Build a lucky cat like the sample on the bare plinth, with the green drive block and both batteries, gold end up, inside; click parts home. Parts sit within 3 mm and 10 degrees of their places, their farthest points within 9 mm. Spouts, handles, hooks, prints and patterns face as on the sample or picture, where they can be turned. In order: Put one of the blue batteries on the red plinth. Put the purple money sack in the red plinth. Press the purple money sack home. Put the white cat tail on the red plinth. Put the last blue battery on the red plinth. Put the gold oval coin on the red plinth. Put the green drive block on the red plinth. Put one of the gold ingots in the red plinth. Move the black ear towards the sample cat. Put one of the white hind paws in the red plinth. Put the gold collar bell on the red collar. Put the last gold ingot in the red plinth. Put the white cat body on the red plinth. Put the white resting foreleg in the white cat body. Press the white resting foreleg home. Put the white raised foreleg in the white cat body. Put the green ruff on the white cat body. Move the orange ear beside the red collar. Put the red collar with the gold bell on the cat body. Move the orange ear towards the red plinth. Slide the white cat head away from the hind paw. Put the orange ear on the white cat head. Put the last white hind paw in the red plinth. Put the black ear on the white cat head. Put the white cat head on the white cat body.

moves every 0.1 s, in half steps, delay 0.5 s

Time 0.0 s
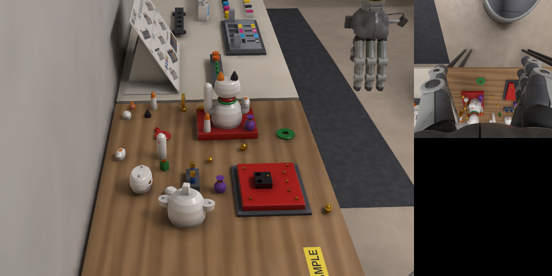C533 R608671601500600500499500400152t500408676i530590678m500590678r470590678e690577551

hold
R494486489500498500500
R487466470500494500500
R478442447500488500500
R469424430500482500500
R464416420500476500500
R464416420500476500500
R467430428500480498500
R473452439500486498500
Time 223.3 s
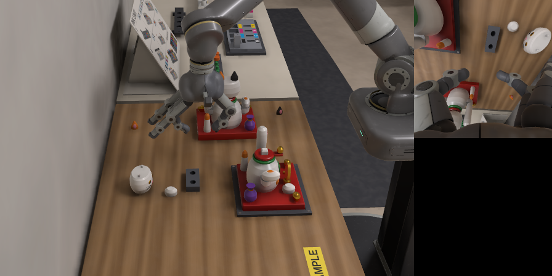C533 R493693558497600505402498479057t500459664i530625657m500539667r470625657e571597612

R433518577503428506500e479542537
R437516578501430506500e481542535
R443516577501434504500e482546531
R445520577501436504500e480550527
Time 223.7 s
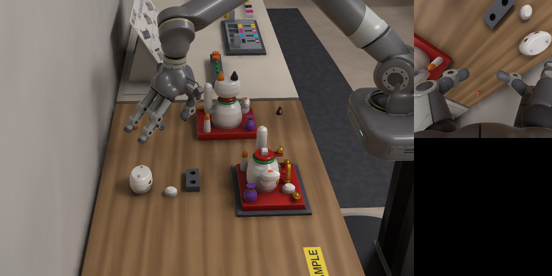C533 R474697573493600504431498428057t500459664i530625657m500539667r470625657e562607619

R446530575501440504500
R446540573501448504500
R458550557501464504500
R474550532501482504500
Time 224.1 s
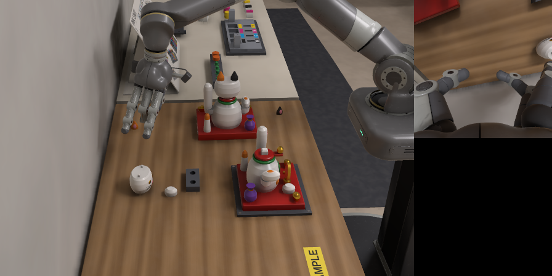C533 R459701590489599500480498402057t500459664i530625657m500539667r470625657e557617627

R490538514502492502500
R497522505502498502500
R500512500
hold
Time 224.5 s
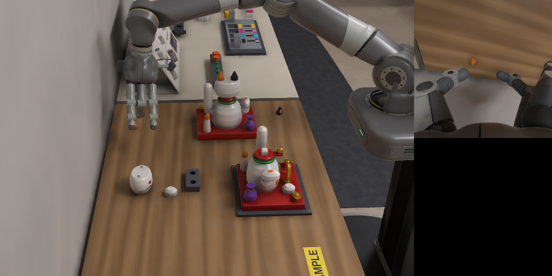C533 R447707607488599494525497403057t500459664i530625657m500539667r470625657e551630631

hold
hold
hold
R500502500501506496500t500504496m500493494
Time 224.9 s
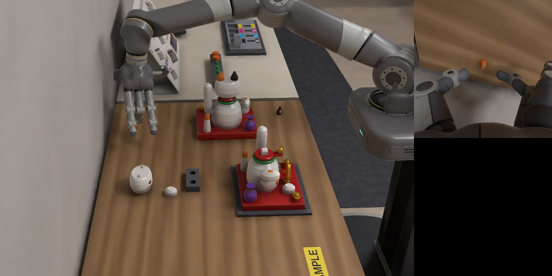C533 R443716612488599494534498406057t500459664i530625657m500539667r470625657e548636632

R500504500501512494500t500512493m500488493
R500506498503514491500m500488495
R500506500502516490500m500491498
R500506498502516488500
R500508500502516488500t500502500m500495500
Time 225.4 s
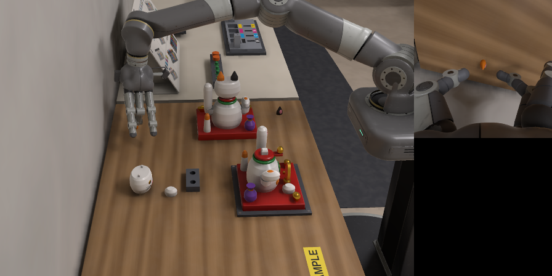C533 R443716612487599494534498406057t500459664i530625657m500539667r470625657e549636632

R500508500503512491500t500502501m500496500
R500512500503508495500t500503501m500499500
R500514500502504498500t500505500i500497502m500497498r500498501
R500516500t500504500i500500499m500499500r500499500
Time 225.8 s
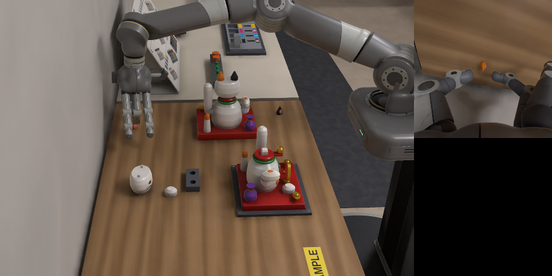C533 R443717612493600496523498403034t500470658i530625657m500527660r470625657e545639627

R500514500t500501499i500499501m500495498r500499501
R500512500t500502500i500502498m500500501r500502499
R500510500i500500501m500497499r500500501
R500510500t500504499i500494505m500494498r500495504
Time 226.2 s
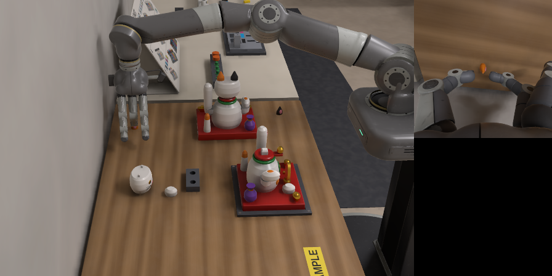C533 R443719612500600498514498401027t500472658i530625657m500522660r470625657e542644621

R500508500t500501500i500501500m500501500r500500499
R500506500m500503501r500502498
hold
R500502500
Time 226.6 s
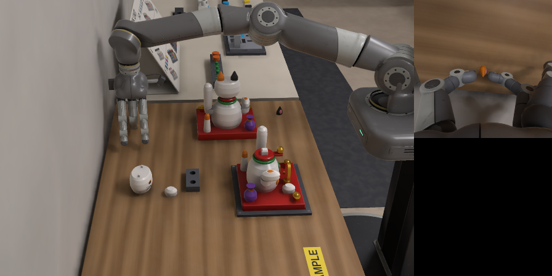C533 R443722612500600498513498401021t500475657i530624657m500520659r470624657e541646621

hold
hold
hold
Rt500505500m500496500
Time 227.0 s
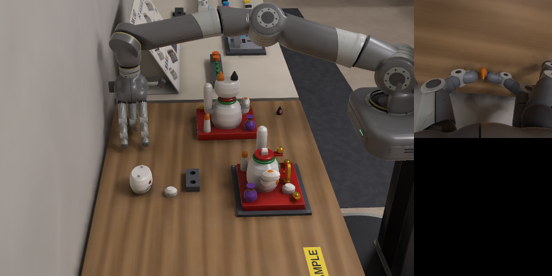C533 R443725612500600498513498401018t500477657i530623658m500519659r470623658e541647621

hold
Rt500505500m500496500
Rt500504500m500496500
Rm500496500
Rt500503500m500496500
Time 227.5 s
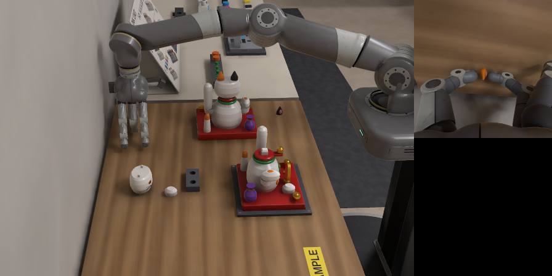C533 R443725612500600498513498401021t500477658i530624657m500521660r470625657e541647621

Rt500503500m500495500
Rt500501499i500499501m500497499r500498502
Rt500503497i500494505m500493496r500493506
Rt500506495i500493506m500489493
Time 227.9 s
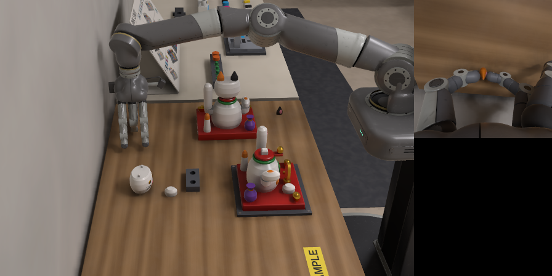C533 R443725612500600498513498401010t500482658i530624657m500516660r470625657e541647621

R500492500t500506496i500493506r500492506
R502476498t500508496i500492506m500488494r500492506
R504462485500496500500i500492506r500492506
R509456462500486500500i500492506r500492505
R513458435500470500500i500492505r500492505e502474486
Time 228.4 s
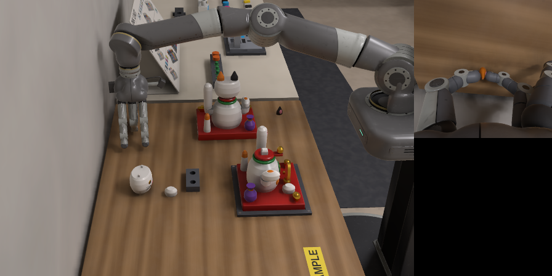C533 R443725612500600498513498401008t500483658i530624658m500514661r470624657e541647621

R517462411500450500500i500493505r500492505
R519470398500438500500i500496503r500492505
R522474392500434500500i500496502r500492505
R522476392500434498500i500501499r500493503
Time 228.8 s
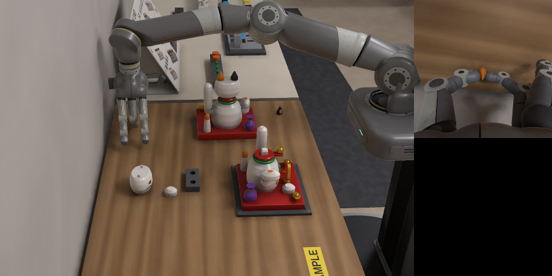C533 R444720610500600498515498401008t500483658i530614666m500514660r470613666e542644620

R522474392500434498500
R520476392500434500500e497492452
R520474392498434500500r500497501e499496450
R519480410500446500500e499498454
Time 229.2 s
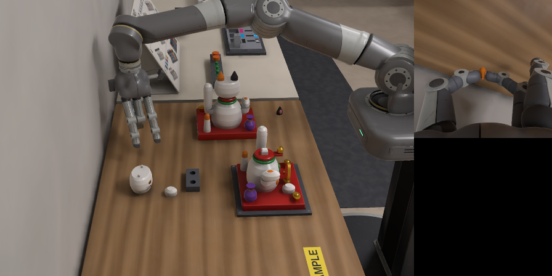C533 R446713595500600498542498409008t500483658i530607671m500514660r470605671e543637615

R512490444500466500500
R507496467500480500500
R504498473498484500500
R506496471498484500500
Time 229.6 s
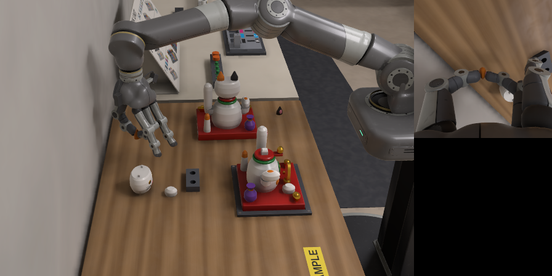C533 R451707571502600499581498442008t500483658i530602674m500514660r470597675e543634605

R507498477500488500500e493516497
R504498487500494500500e486532512
R499498496e492524513
R498498500
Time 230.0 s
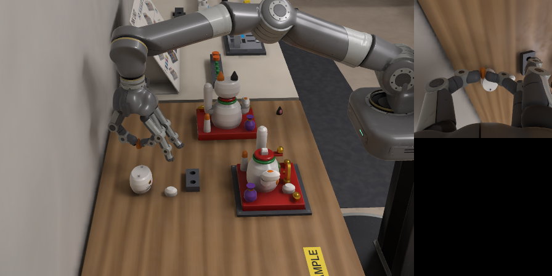C533 R455703554502600500597498475008t500483658i530602674m500514660r470595676e542634597

hold
hold
hold
hold
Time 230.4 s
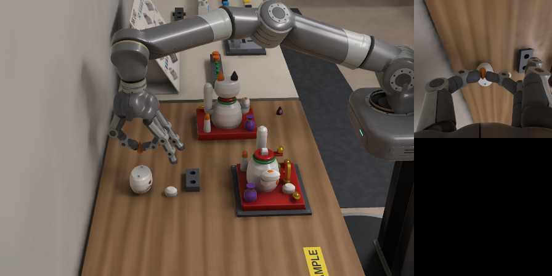C533 R456703548502600500599498484008t500483658i530602674m500514660r470595676e541637596

Re506490497
hold
hold
hold
hold
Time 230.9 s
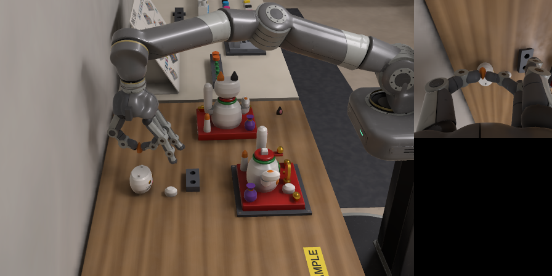C533 R456703548502600499599498484008t500483658i530602674m500514660r470595676e541638597

hold
Re498496502
R500502500
Re497488507
Re497482509
